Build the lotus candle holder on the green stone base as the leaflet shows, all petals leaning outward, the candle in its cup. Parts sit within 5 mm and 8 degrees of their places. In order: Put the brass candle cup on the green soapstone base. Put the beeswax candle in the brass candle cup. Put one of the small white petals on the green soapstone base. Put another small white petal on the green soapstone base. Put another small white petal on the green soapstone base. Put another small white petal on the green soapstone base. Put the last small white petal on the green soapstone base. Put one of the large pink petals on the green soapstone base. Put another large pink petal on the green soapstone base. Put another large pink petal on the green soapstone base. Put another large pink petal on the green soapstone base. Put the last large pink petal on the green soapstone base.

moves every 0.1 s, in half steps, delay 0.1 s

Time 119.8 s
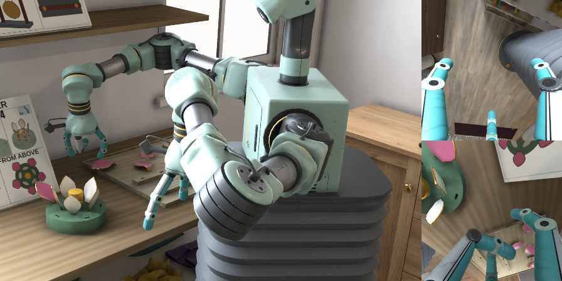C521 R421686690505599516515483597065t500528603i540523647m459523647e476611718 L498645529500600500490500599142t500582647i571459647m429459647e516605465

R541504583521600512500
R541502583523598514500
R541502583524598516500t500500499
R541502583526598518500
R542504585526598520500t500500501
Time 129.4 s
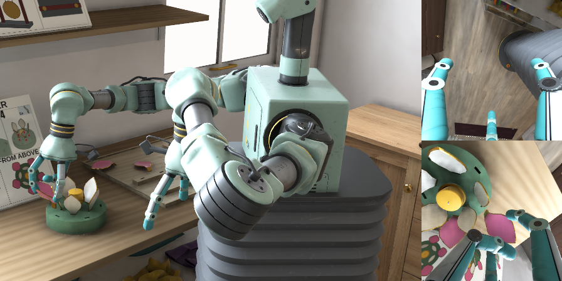C521 R410689634486598484445478419056t500528603i534518648m465518648e464640697 L498645529500600500490500599142t500582647i571459647m429459647e517605465

hold
hold
hold
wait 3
R502498504
hold
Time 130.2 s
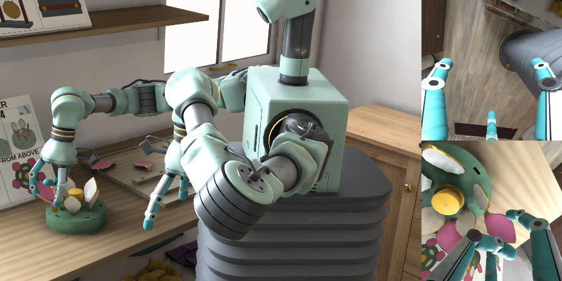C521 R410690634485597483446478419056t500528603i534518648m465518648e465642697 L498645529500600500490500599142t500582647i571459647m429459647e517605465

R502498504
hold
hold
hold
hold
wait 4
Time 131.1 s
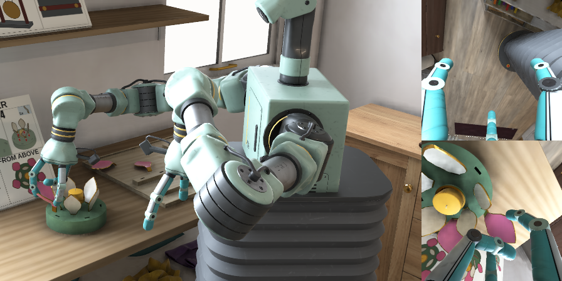C521 R410690635485597483446478419056t500528603i534518648m465518648e465642697 L498645529500600500490500599142t500582647i571459647m429459647e517605465

R506504503500502498500
R509510507500502496500
R509514509
R507512507500502498500
R504510504
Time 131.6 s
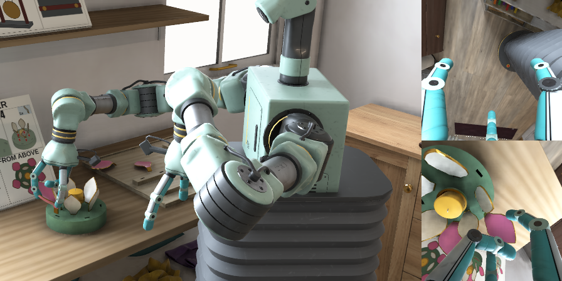C521 R411692635487598483444479420056t500528603i534518648m465518648e465643698 L498645529500600500490500599142t500582647i571459647m429459647e517605465

R502508502
R502506500
R504504502
hold
hold
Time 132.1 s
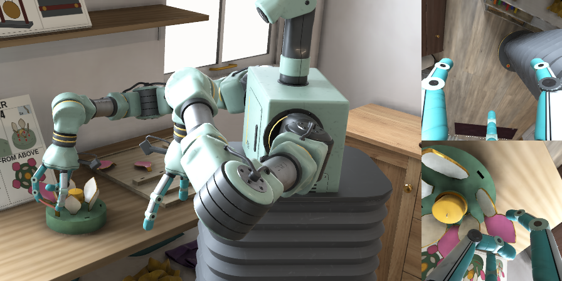C521 R411694636487598483444479420055t500528603i534518648m465518648e466644698 L498645529500600500490500599142t500582647i571459647m429459647e517605465

hold
hold
hold
R502502500
R502508500
R502512500500498500500
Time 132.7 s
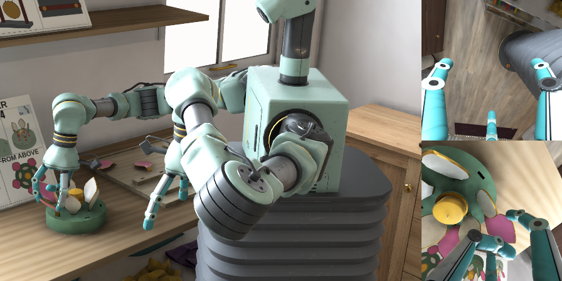C521 R411695636487598483444479420055t500528603i534518648m465518648e466645698 L498645529500600500490500599142t500582647i571459647m429459647e517605465

R500512500
hold
hold
hold
hold
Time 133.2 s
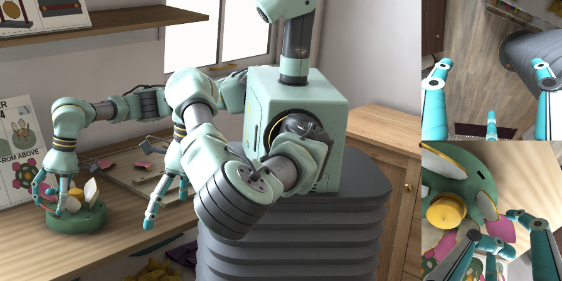C521 R411698636487598483444479420056t500528603i534518648m465518648e466646697 L498645529500600500490500599142t500582647i571459647m429459647e517605465

hold
Ri508504500m494504500
R502498502i511507500m489506500
Ri512507500m488507500
Ri505504499m495503499
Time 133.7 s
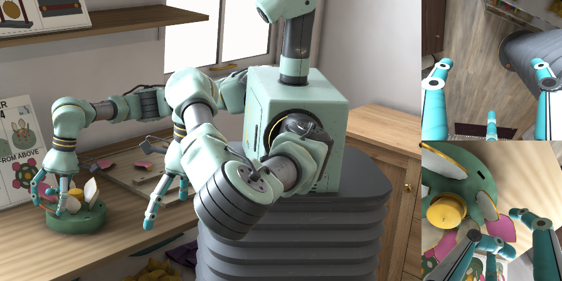C521 R411697636487598483444479420066t500528603i542522648m458522648e466646697 L498645529500600500490500599142t500582647i571459647m429459647e517605465

Ri499501499m502500499
Ri496499499m505499499
hold
Ri498499499
hold
hold
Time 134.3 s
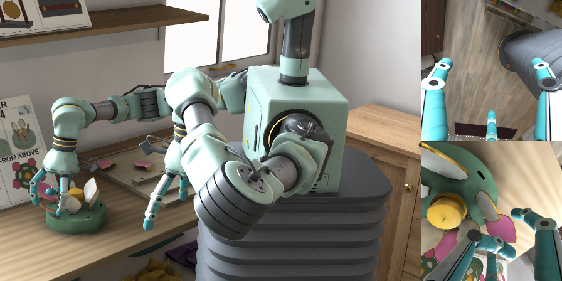C521 R411698636487598483444479420066t500528603i541523647m459523647e466646698 L498645529500600500490500599142t500582647i571459647m429459647e517605465

R502486502
R502472502
R502450502
R504436504500496500500
R509430515502480502500
R517434531504462504500
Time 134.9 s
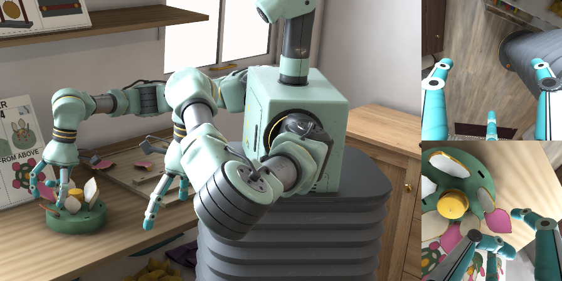C521 R411690636487598483445479419066t500528603i541523647m459523647e465642698 L498645529500600500490500599142t500582647i571459647m429459647e517605465

R527448556509438507500
R537464575509418509500
R542482589511404511500
R544492592509400511500
R544498592509398511500
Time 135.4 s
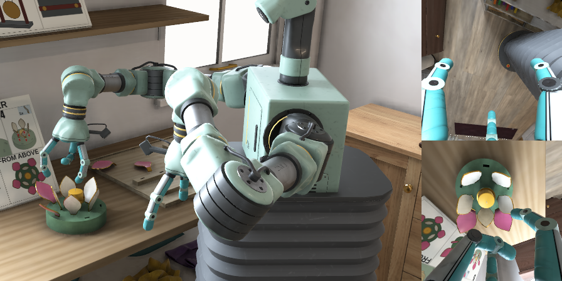C521 R417680649490598483494483402066t500528603i541523647m459523647e471631711 L498645529500600500490500599142t500582647i571459647m429459647e517605465

R545498594507398511500
R544498592507398511500
R546498592507398511500
R546496592505398512500
R547496594505396512500
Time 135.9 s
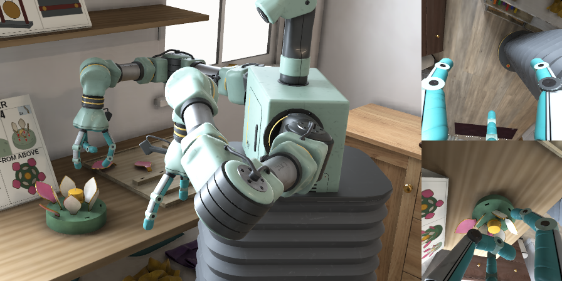C521 R428680671495598483569491429066t500528603i541523647m459523647e485625726 L498645529500600500490500599142t500582647i571459647m429459647e517605465

R545498594503396512500
R544498592503396512500
R544498592501398512500
R544498592501398514500
R544500592499398514500
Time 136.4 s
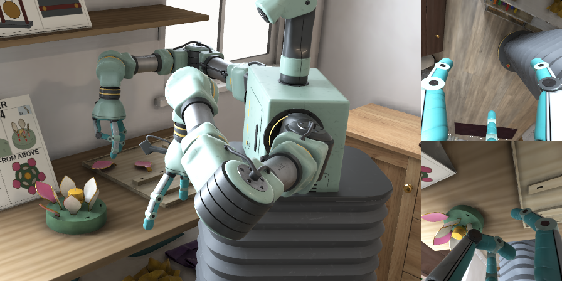C521 R438680693499598482600501503066t500528603i541523647m459523647e501621737 L498645529500600500490500599142t500582647i571459647m429459647e517605465

R544506590499396512500
R544518586497396512500
R541532583497398512500
R539544579495398512500
R537550579495398512500
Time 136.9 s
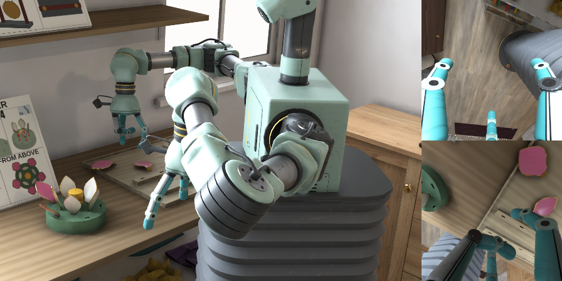C521 R448683714504598482564512576066t500528603i541523647m459523647e514620742 L498645529500600500490500599142t500582647i571459647m429459647e516605465

R537550577493398515500
R539550577493398515500
R539550575493400513500
R536546571493408513500
R527536556493428511500
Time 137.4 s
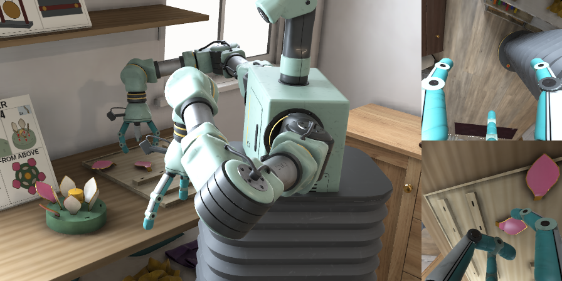C521 R457696733509598481488520597066t500528603i541523647m459523647e520621744 L498645530500600500490500599142t500582647i571459647m429459647e516605465

R519524536495448508500
R510510517498472504500
R507502505
hold
hold
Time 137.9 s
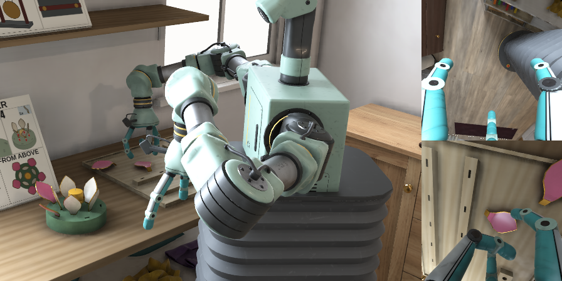C521 R460702741511598481451522585066t500528603i541523647m459523647e521622744 L498645530500600500490500599142t500582647i571459647m429459647e516605465

hold
hold
hold
R502496496
hold
R502496496
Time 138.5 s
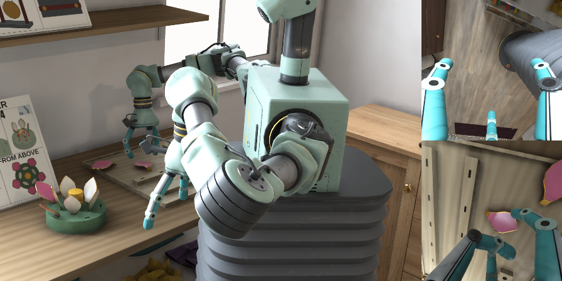C521 R461702741511598481452521585066t500528603i541523647m459523647e521622744 L498645530500600500490500599142t500582647i571459647m429459647e516605465

hold
hold
R502496498
hold
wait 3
R500502500500496500500
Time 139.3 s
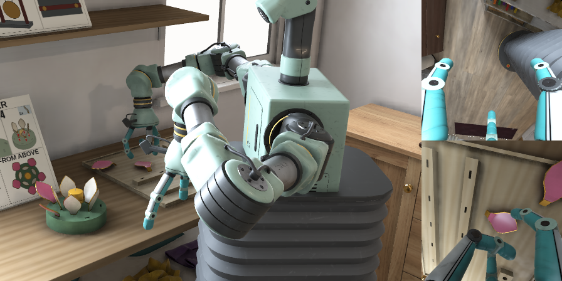C521 R460701741511598481452521585066t500528603i541523647m459523647e521622744 L498645530500600500490500599142t500582647i571459647m429459647e516605465

R500510502500490500500
R500522504500488500500
R500528504500490500500
R500530502
R502526500
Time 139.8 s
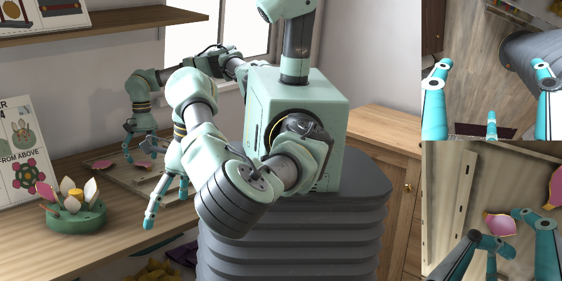C521 R460705742512598482446522582066t500528603i541523647m459523647e519623744 L498645530500600500490500599142t500582647i571459647m429459647e516605465

R502518500
R502510498
R502502498
Ri500501500m501501500
Ri500502501m502501501
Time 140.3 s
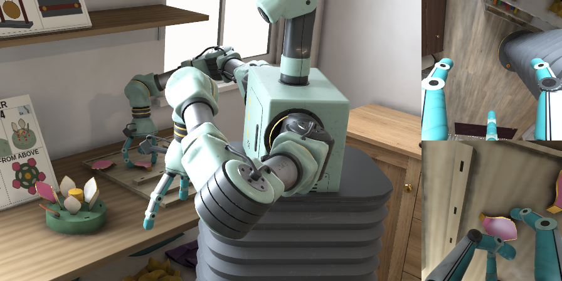C521 R460710742512598482446521581066t500528603i541523646m458523646e517624743 L498645529500600500490500599142t500582647i571459647m429459647e516605465

Rm503501501
Ri499502501m504501501
Ri499503500
Rm505500500
Ri492497500m511495499
Ri489494500m512494499
Ri490494500m508496500
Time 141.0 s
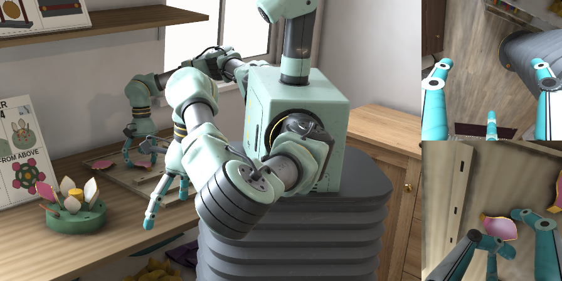C521 R460709742512598483446521581063t500528603i539524647m462523647e517624743 L498645529500600500490500599142t500582647i571459647m429459647e516605465

Rm506497500
Ri494498500m508498499
Ri495500500m509497498
hold
hold
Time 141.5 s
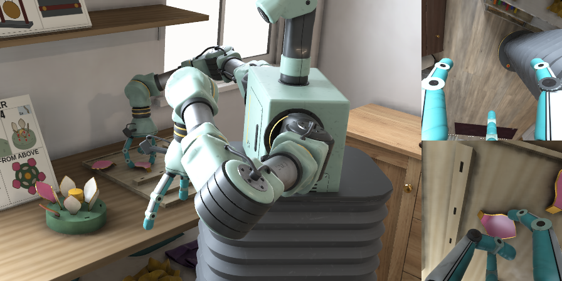C521 R460710742511598482446521581056t500528603i536520647m467519647e517624743 L498645529500600500490500599142t500582647i571459647m429459647e516605465

hold
hold
R502494498
R502486496500504500500
R492478483502520500500m508499499
R483474467502542500500i492498499m508499499
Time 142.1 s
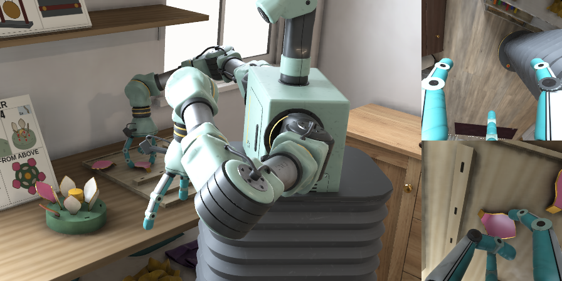C521 R460709742511598482446521582056t500528603i537521648m468517647e518624743 L498645530500600500490500599142t500582647i571459647m429459647e516605465

R473482450500564500500m509498499
R469492443500576500500m509498498
R471502448498566500500
R479510462498548500500i495498499m506497498
R490512481498526500500
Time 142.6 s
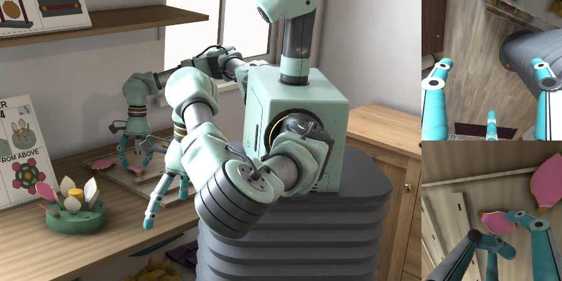C521 R454706732503598479488521597047t500528603i531520647m476516645e518624743 L498645529500600500490500599142t500582647i571459647m429459647e516605465

R497510492
R502504498
hold
Ri498499500
Ri496498499
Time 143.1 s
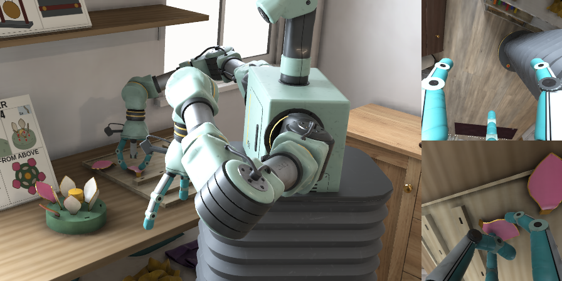C521 R452708729500598478500522598043t500528603i530518647m479513643e517624743 L498644529500600500490500599142t500582647i571459647m429459647e516605465

Ri494497499
Ri507505500m495504499 L500496498
Ri511507501m493505500
Ri512508501m494505499
Ri509505500m492506500
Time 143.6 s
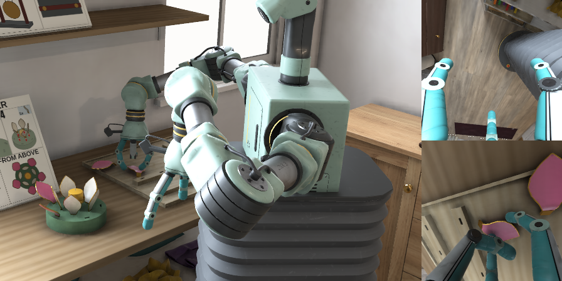C521 R452709729500598478500522598048t500528603i533521647m477514642e517624743 L497644529500600500490500599142t500582647i571459647m429459647e516605465

Ri503501500m491507501
Ri500499500m489507502
Rm486507502
Rm487506501
Rm488504500
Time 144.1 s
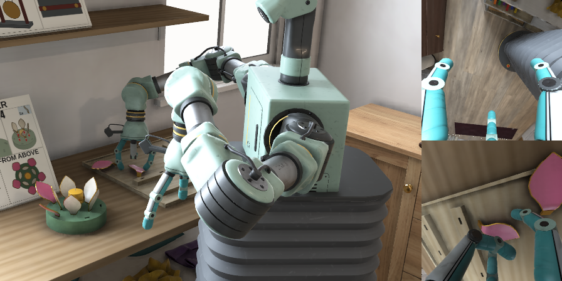C521 R452709729500598478499522598064t500528603i540524647m463523644e517624743 L497644529500600500490500599142t500582647i571459647m429459647e517605465

Rm497501500
Ri500499499m503498501
Rm505497502
Rm504498502
Ri501500500
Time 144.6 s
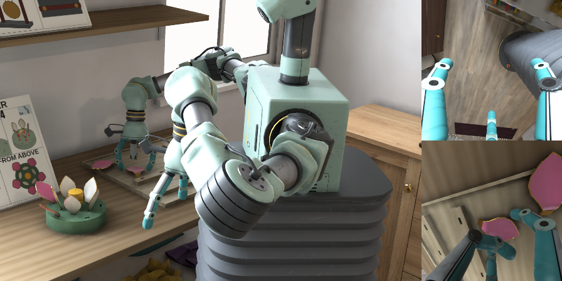C521 R452709729500598478499522598067t500528603i540523647m457525645e517624743 L497644529500600500490500599142t500582647i571459647m429459647e517605465

R502496500m502499501
R502490500
R502484500498500500500
R502478500488500501500
R502474502476500500500
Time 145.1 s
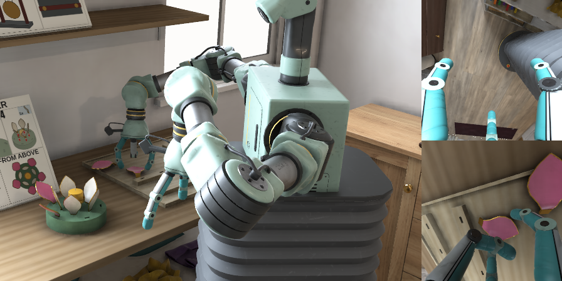C521 R452707729500597477499523597065t500528603i540523647m459523647e518624743 L497644529500600500490500599142t500582647i571459647m429459647e517605465

R503476506464500499500
R503480508456500500500
R503486508452502500500
R501488508454502500500
R501492508464500501500
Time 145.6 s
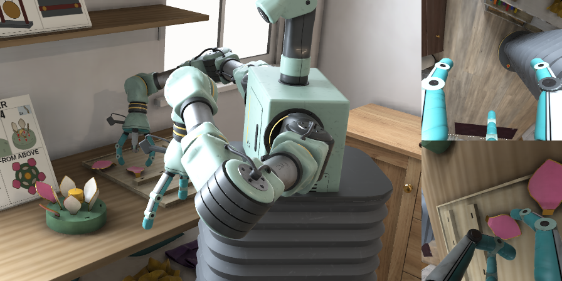C521 R452703730500585448500552585065t500528603i540523647m460523647e516625743 L497644529500600500490500599142t500582647i571459647m429459647e517605465

R501494506474500502500
hold
hold
hold
hold
R502496500500500500500
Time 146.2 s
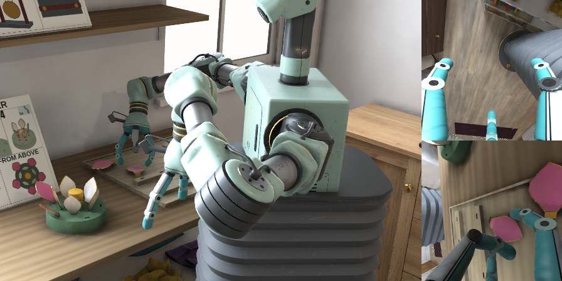C521 R452702731499577436500564577065t500528603i540523647m460523647e511629740 L497644529500600500490500599142t500582647i571459647m429459647e517605465

hold
hold
hold
R504496498502492500500
R506496497506484499500
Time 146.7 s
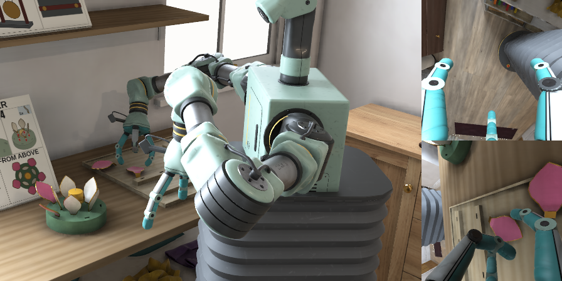C521 R452702731500577436500564577065t500528603i540523647m460523647e511630740 L497644529500600500490500599142t500582647i571459647m429459647e517605465

R506498495510472501500
R508498495512464501500
R506498495510464501500
R506496497508472499500
hold
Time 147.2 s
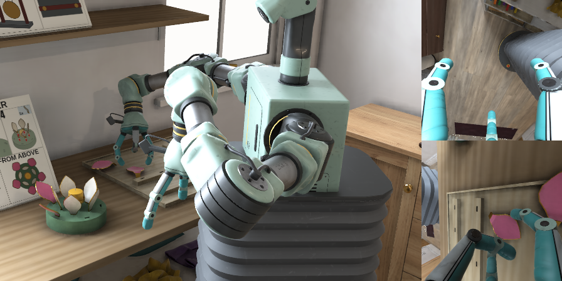C521 R453702731514581443481559579065t500528603i540523647m460523647e507629739 L497644529500600500490500599142t500582647i571459647m429459647e517605465

R504496498502494500500
hold
hold
hold
hold
hold
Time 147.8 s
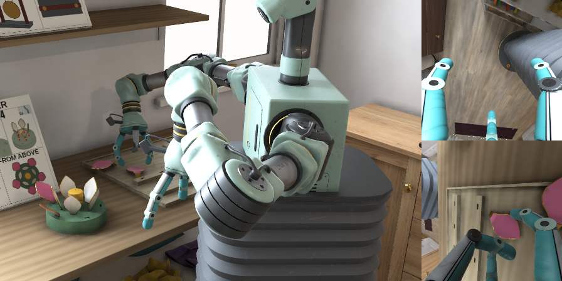C521 R454702731516582445478558579065t500528603i540523647m460523647e505629738 L497644529500600500490500599142t500582647i571459647m429459647e517605465

hold
hold
R504504498
R504512498
R504522498
R502524498
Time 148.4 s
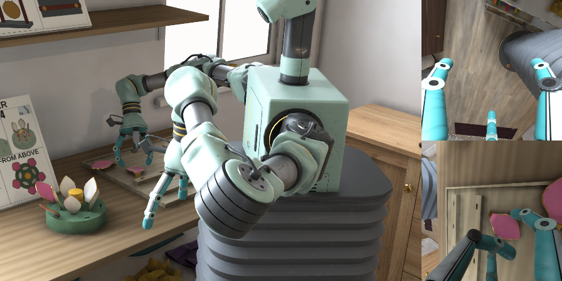C521 R454704731516582445478558579065t500528603i540523647m460523647e505630738 L497644529500600500490500599142t500582647i571459647m429459647e517605465

R502520498
R502510498500500502500
R502504498
Ri501502500m500501500
Ri501503500m500503500
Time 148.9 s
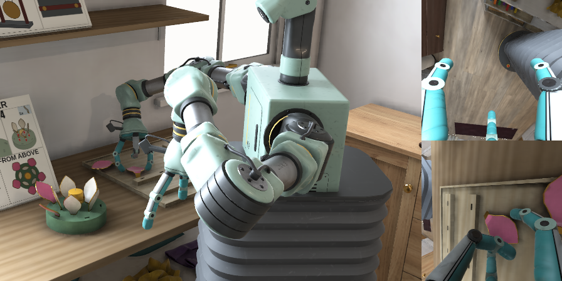C521 R454708731516582445477558579065t500528603i540522647m460522646e504632737 L497644529500600500490500599142t500582647i571459647m429459647e517605465

Ri502504500m499504500
Ri502505501m499506501
Ri502506501m500507501
R504500498i503506501m500507501
hold
hold
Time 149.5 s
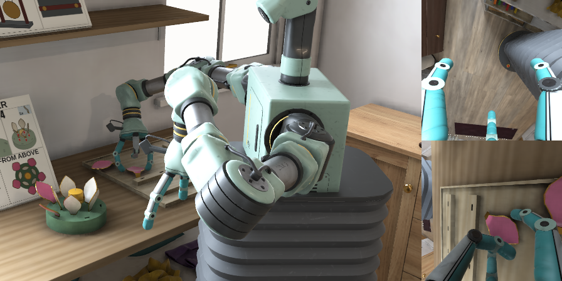C521 R454707731516582445477557579066t500528603i540524647m459524647e504632737 L497644529500600500490500599142t500582647i571459647m429459647e517605465

Ri491494500m508495500
Ri489492500m510493500
hold
Ri494496499
Ri494500499m506499500
hold
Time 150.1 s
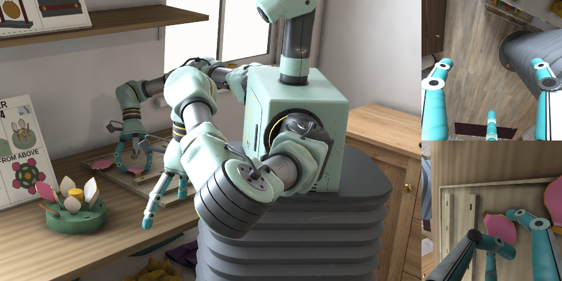C521 R454708731516582445477558579056t500528603i535517647m464518647e504632737 L497644529500600500490500599142t500582647i571459647m429459647e516605465

Rm506500499
hold
hold
hold
hold
R502488498
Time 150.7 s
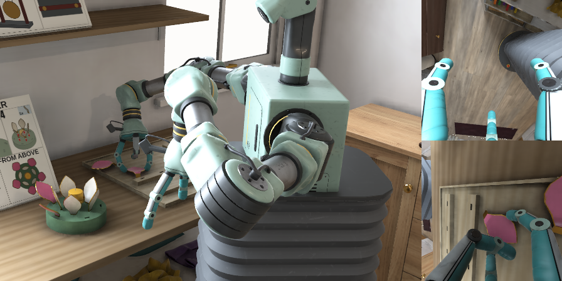C521 R454708731516582445477558579056t500528603i534518647m464518647e504632737 L497644529500600500490500599142t500582647i571459647m429459647e517605465

R499476494502500500500
R490454475512502501500
R477436450522504500500
R463422421536508503500
R453420398547510504500
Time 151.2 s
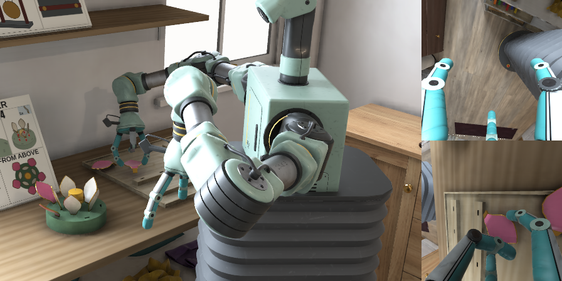C521 R451700725515587452479550584056t500528603i534519647m464518647e507628739 L497644530500600500490500599142t500582647i571459647m429459647e517605465

R445428382553512505500 L502500498
R441442375555514505500
R436464369553516505500e399486449
R434482365553516507500
R436492363553514509500
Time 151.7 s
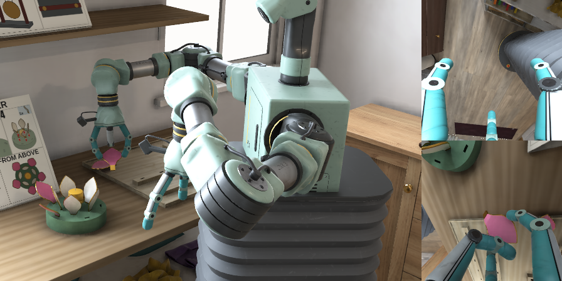C521 R437688699508599491487510599056t500528603i534519647m464518647e498622735 L497644529500600500490500599142t500582647i571459647m429459647e516605465

R438496365553514511500
R445502378547512512500
R455510402539510511500
R472516438525506508500
R487518469512504505500
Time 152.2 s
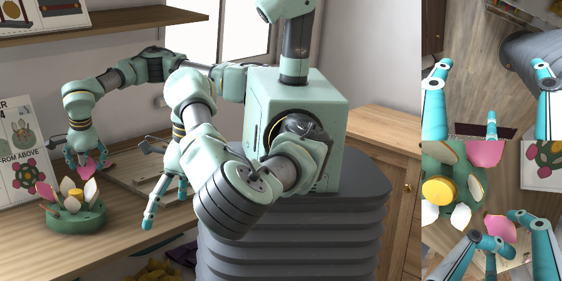C521 R424688674502597526497474597056t500528603i534519647m464518647e469620710 L497645529500600500490500599142t500582647i571459647m429459647e516605465

R497512492
hold
hold
hold
hold
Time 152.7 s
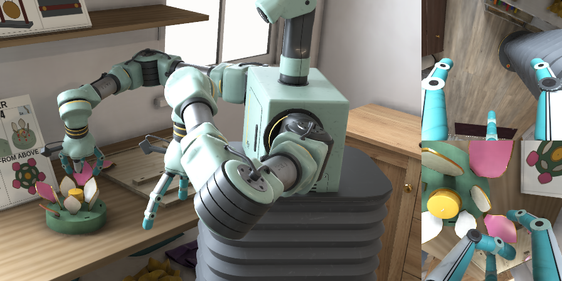C521 R422691670501595531499469595056t500528603i534519647m464518647e466621705 L497644529500600500490500599142t500582647i571459647m429459647e517605465

hold
hold
R504498502
R504498504
hold
hold
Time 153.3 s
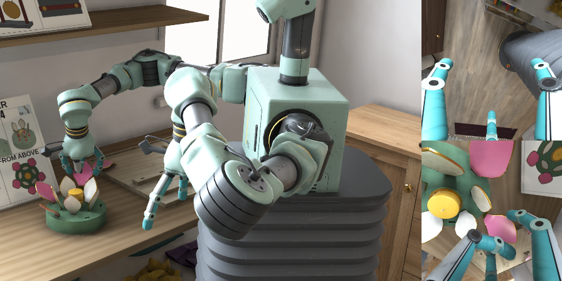C521 R422691670501595531499469595056t500528603i534519647m464518647e466621705 L497644529500600500490500599142t500582647i571459647m429459647e517605465

hold
hold
hold
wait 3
R502504496
R501512490502500500500
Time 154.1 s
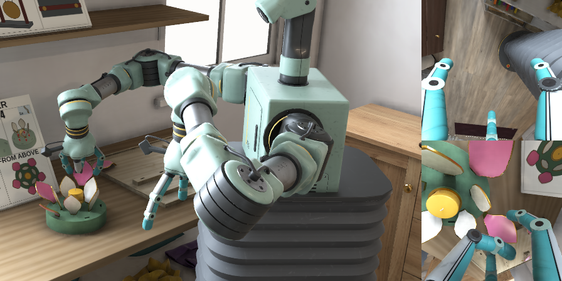C521 R422691670501595531499469595056t500528603i534519647m464518647e466621705 L497644529500600500490500599142t500582647i571459647m429459647e517605465

R501516488502498500500
R501514490
R502510496
R502508500500500502500
R502506502
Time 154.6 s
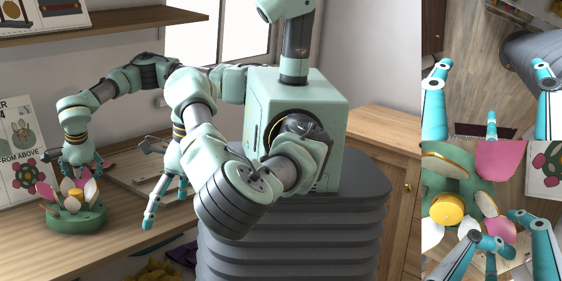C521 R422694668501595532498468595056t500528603i534519647m464518647e465623703 L497645529500600500490500599142t500582647i571459647m429459647e517605465

R502504500
R502502500
hold
hold
hold
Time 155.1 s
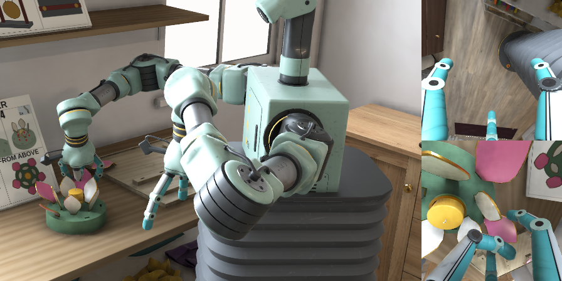C521 R422696668500595532498468595056t500528603i534519647m464518647e465624703 L497644529500600500490500599142t500582647i571459647m429459647e517605465

hold
R502502500
R502506500
R504510500
R504510500
hold
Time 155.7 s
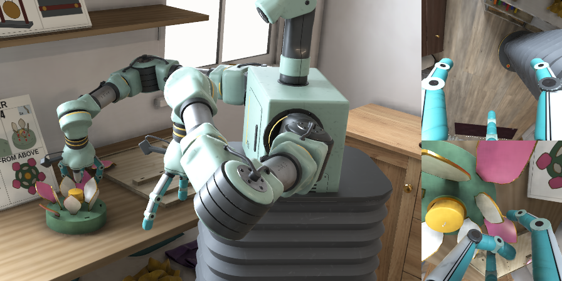C521 R422697668500595532498468595056t500528603i534519647m464518647e465625703 L497644529500600500490500599142t500582647i571459647m429459647e517605465

R502502500
hold
hold
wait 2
Ri508504500m494504500
Ri511506500m490506500
